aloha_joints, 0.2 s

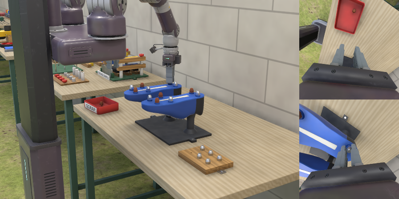R joints -35 73 13 52 0 43 82, 486 114 192, 0 0 -100, 73 68 0, 16. L joints 32 6 77 82 -2 15 -106, 305 342 235, 0 1 -100, 97 24 0, 30. Torso joints 944. Base. Camera -439 -1363 641, 46 84 -30, 87 -49 -1
[0.552, 0.107, 1.338, 1.423, -0.027, 0.266, -1.850, 0.32, -0.618, 1.266, 0.230, 0.901, 0.001, 0.746, 1.439, 0.17, 0.944, 0.000, 0.000, 0.000]

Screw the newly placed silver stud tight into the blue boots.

[0.552, 0.108, 1.338, 1.423, -0.028, 0.266, -1.850, 0.32, -0.617, 1.261, 0.233, 0.904, 0.004, 0.741, 1.601, 0.00, 0.944, 0.000, 0.000, 0.000]
